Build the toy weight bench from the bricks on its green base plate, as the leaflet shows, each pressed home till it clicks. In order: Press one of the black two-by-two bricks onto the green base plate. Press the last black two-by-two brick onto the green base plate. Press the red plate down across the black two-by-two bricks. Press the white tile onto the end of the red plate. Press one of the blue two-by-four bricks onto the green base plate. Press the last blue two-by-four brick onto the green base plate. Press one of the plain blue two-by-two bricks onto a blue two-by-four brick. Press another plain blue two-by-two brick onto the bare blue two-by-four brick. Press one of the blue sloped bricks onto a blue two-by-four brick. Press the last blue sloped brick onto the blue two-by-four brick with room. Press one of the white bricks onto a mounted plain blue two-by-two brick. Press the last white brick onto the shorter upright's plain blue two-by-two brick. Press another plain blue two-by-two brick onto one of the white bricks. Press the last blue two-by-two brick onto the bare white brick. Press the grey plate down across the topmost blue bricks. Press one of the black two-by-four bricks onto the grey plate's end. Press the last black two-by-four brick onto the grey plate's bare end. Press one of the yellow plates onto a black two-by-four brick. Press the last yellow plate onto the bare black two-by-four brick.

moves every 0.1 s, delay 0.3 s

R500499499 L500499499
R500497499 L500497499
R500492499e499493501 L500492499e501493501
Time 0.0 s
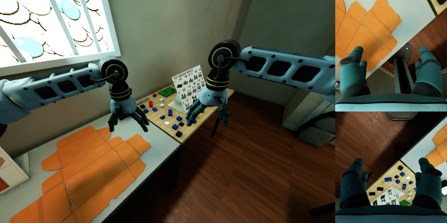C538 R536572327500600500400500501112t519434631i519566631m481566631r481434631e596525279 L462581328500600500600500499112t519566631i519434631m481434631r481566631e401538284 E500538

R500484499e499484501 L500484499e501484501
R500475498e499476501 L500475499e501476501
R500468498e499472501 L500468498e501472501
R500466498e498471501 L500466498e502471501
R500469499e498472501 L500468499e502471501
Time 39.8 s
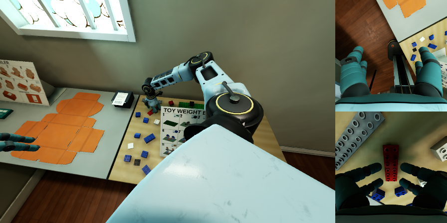C554 R475662369500600500568500427032t519476609i519524609m481524609r481476609e535564347 L397575263500600500562500578112t519566631i519434631m481434631r481566631e394532187 E448554

Rt500505500i500495500m500495500r500505500
Rt500505500i500495500m500495500r500505500
Rt500505500i500495500m500495500r500505500
Rt500505500i500495500m500495500r500505500
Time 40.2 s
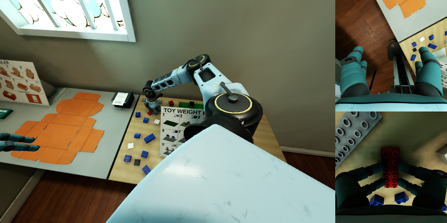C554 R475666369500600500568500427022t519482609i519519609m481519609r481481609e534566346 L397575263500600500562500578112t519566631i519434631m481434631r481566631e394532187 E448554

Rt500501500i500499500m500499500r500501500
Rt500503497i500495496m500496497r500504497
Ri500494495m500495496r500505496
Rt500504496
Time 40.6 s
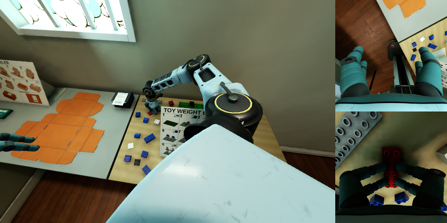C554 R475666369500600500568500427014t519486610i519516610m481515610r481485610e534566346 L397575263500600500562500578112t519566631i519434631m481434631r481566631e394532187 E448554

Ri500493495m500494496r500506496
Rt500505497
Ri500492495m500493496r500507496
hold
Rt500506496i500491494m500492495r500508495
Ri500490493m500491494r500509494
hold
Rt500507495i500489492m500490493r500510493
R500498499
R500495499
R500486499
R501474499
R505465499500504500500
R513462499500512500500
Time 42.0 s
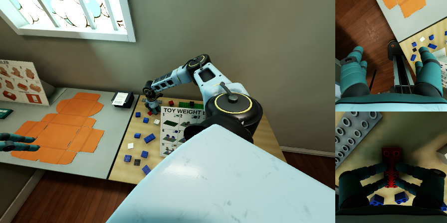C554 R475665369500600500568500427014t519486609i519516609m481515609r481485609e534566346 L397575263500600500562500578112t519566631i519434631m481434631r481566631e394532187 E448554

R525465501500524500500
R537470503500537500500i500489492m500489492r500511492
R547476503499546500500
R551482503499551500500
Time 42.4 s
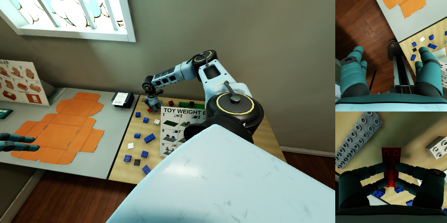C554 R476656369500600501565501424013t519486609i519515609m481515609r481485609e539562347 L397575263500600500562500578112t519566631i519434631m481434631r481566631e394532187 E448554

R553487503499553499500
R553492503499553499500
R553497503499553499500
R552501503500553500500
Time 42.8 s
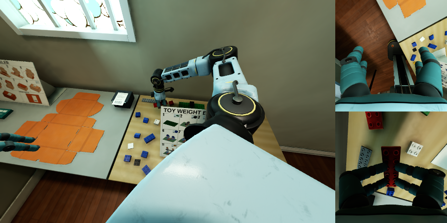C554 R490647371499600501523501403012t519486608i519514608m481515609r481485609e554557344 L397575263500600500562500578112t519566631i519434631m481434631r481566631e394532187 E448554

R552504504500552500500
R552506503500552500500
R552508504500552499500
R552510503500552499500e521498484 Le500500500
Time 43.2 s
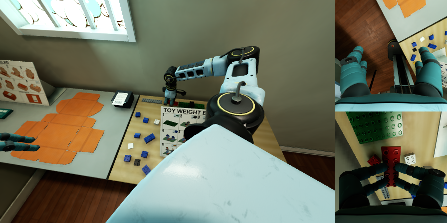C554 R508645372500600500462500408012t519486608i519514608m481515609r481485609e567555338 L397575263500600500562500578112t519566631i519434631m481434631r481566631e394532187 E448554

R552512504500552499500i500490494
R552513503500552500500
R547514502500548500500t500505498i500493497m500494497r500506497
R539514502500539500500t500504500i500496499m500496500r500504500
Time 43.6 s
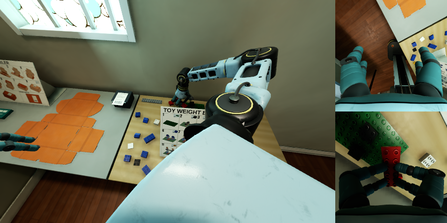C554 R525648374501600501415501447012t519486608i519514608m481515609r481485609e576553332 L397575263500600500562500578112t519566631i519434631m481434631r481566631e394532187 E448554

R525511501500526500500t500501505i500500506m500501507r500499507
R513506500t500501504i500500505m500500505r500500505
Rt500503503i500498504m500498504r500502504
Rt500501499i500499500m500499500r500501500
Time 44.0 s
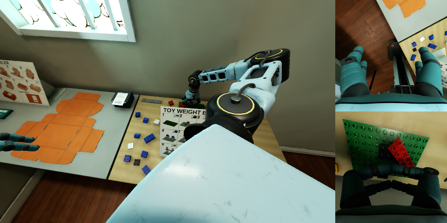C554 R541653375500600500400500501000t519493605i519505604m481506604r481494604e581552328 L396575263500600500562500578112t519566631i519434631m481434631r481566631e393532187 E448554

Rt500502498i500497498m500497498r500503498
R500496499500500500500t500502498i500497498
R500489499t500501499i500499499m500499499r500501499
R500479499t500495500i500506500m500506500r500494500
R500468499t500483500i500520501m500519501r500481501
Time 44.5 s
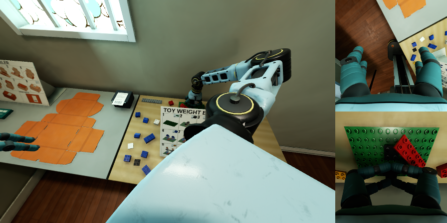C554 R545655375500600500401500512000t519493609i519506609m481507609r481493609e581552328 L396575263500600500562500578112t519566631i519434631m481434631r481566631e394532187 E448554

R501465499t500479505i500523506m500523506r500477506
R500474498t500483505m500518505r500482505
Ri500510503
Rt500496501
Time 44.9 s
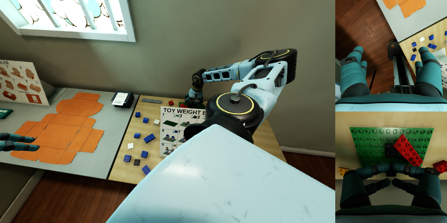C554 R545649375500600500401500513009t519487610i519512609m481512609r481488609e584551325 L396575263500600500562500578112t519566631i519434631m481434631r481566631e394532187 E448554

Ri500502500
R500499499
hold
hold
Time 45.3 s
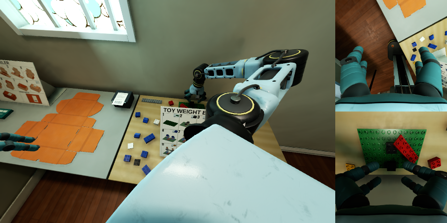C554 R545643375500600500401500513043t519470614i519529614m481530614r481471614e586550323 L396575263500600500562500578112t519566631i519434631m481434631r481566631e394532187 E448554

R495499498499492496500t500504497i500496497m500496497r500504497
R490500496498482491500
R483502494497471484500t500503497i500497497m500497497r500503497
R479503493497464479500t500502497i500498497m500498497r500502497
R476505492499460477500t500502498i500497498m500498498r500502498
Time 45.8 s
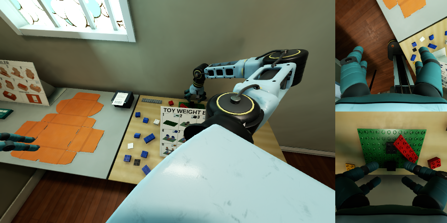C554 R544643375501600499401501511043t519470614i519529614m481530614r481471614e585550323 L396575263500600500562500578112t519566631i519434631m481434631r481566631e393532187 E448554

R476507491502460477500t500501499i500498499m500498499r500502499
R479511491504464480500t500504498i500494497m500494497r500506497
R483515492505470483500t500502499i500497499m500497499r500503499
R490520495504481489500t500505497i500493496m500493496r500507496
